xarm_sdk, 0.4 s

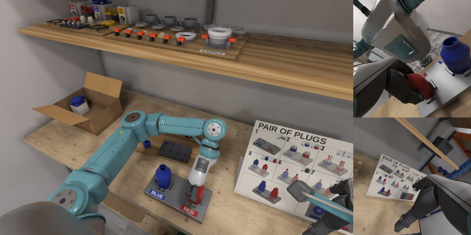R 491 -75 342, 9 11 -99, 99 6 10, 96, tips 15 -12 123, 21 106 124, 4 106 125. L 414 178 104, 0 -1 -100, 85 52 -1, 53, tips 15 -11 124, 21 -79 126, 4 -79 126. Base. Camera 202 -31 668, 42 64 -65, 84 -55 0
right.set_servo_cartesian([491.3, -74.8, 341.7, 174.4, -6.2, 94.1])
right.set_gripper_position(850)
right.move_thumb(15.0, -12.0, 123.1)
right.move_index(21.2, 105.6, 124.3)
right.move_middle(4.0, 106.3, 125.3)
left.set_servo_cartesian([414.1, 177.6, 104.0, -179.6, 0.2, 121.6])
left.set_gripper_position(471)
left.move_thumb(15.4, -10.7, 124.5)
left.move_index(21.3, -79.0, 125.9)
left.move_middle(3.7, -78.8, 125.7)
base.move(0.0, 0.0, 0.0)

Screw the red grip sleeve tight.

right.set_servo_cartesian([491.3, -74.8, 341.9, 174.4, -6.2, 94.2])
left.set_servo_cartesian([413.8, 176.8, 103.2, -179.8, 0.0, 136.3])
left.set_gripper_position(549)
left.move_thumb(15.5, -6.0, 124.5)
left.move_index(21.3, -84.4, 125.7)
left.move_middle(3.7, -84.6, 125.7)
base.move(0.1, -0.2, 0.0)
